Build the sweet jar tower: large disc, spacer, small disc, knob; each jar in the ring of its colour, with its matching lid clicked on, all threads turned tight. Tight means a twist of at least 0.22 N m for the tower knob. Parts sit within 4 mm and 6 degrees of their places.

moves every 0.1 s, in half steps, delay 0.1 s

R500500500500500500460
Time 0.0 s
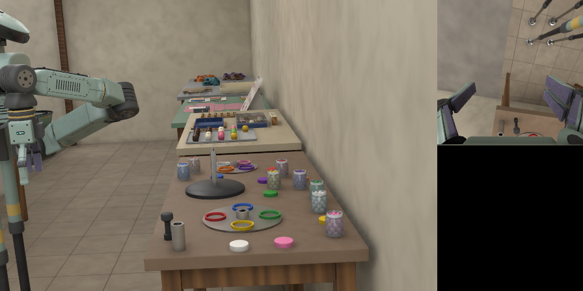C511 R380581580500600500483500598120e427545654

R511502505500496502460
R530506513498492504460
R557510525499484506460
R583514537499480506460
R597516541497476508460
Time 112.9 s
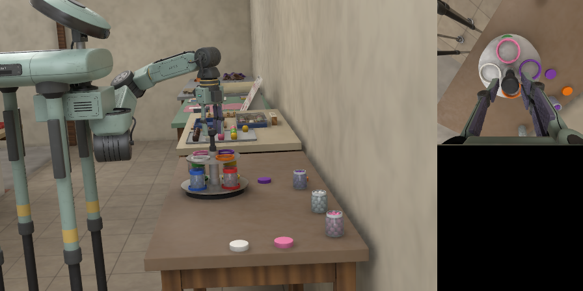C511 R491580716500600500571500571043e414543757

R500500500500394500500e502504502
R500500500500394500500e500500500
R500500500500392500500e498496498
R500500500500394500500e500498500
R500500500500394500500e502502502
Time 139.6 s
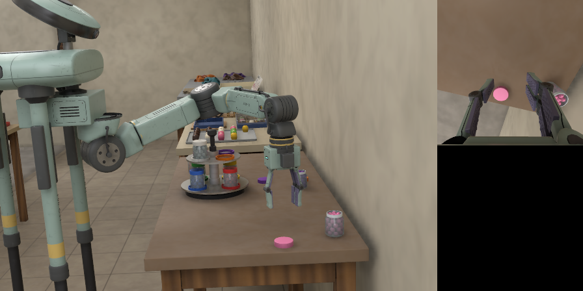C511 R538612601500600500596500527063e491551677

R489542423500494500500e522518443
R493540455498496500500
R498530482
hold
hold
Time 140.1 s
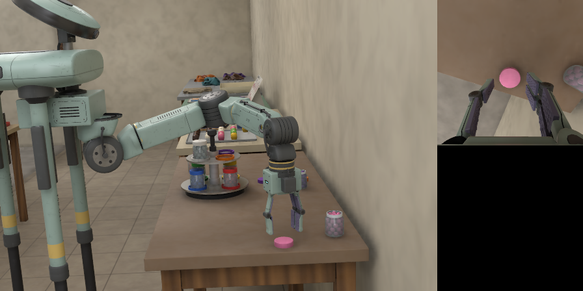C511 R536622584500600500594500533063e497556665

R500500500
R500500500
hold
hold
R500516500
R502532500
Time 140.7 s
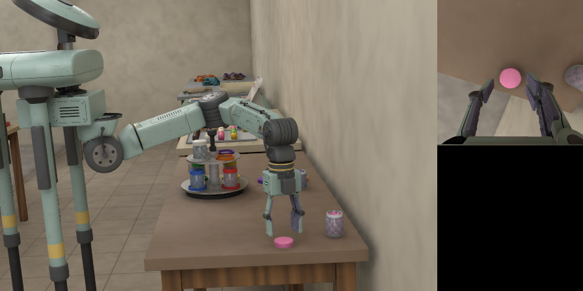C511 R536623584500600500594500533063e497556665

R502536500
R500528500
R498516500
hold
hold
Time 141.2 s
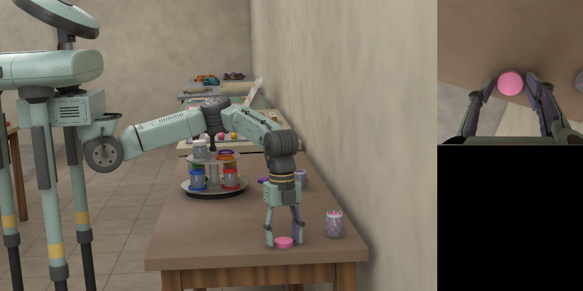C511 R536630584500600500594500533063e498560665

hold
R500500500500500500460
R500500500500500500460
R500500500500500500460
R500500500500500500460
R500500500500500500460
R500500500500500500490
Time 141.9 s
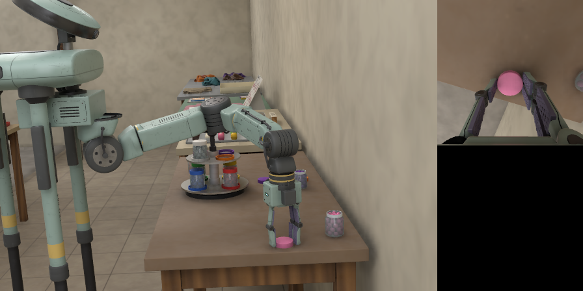C511 R536630584500600500594500533048e498560665

R500500500500500500490
R500500500500500500490
R504490502e498488498
R508472503
R523452509
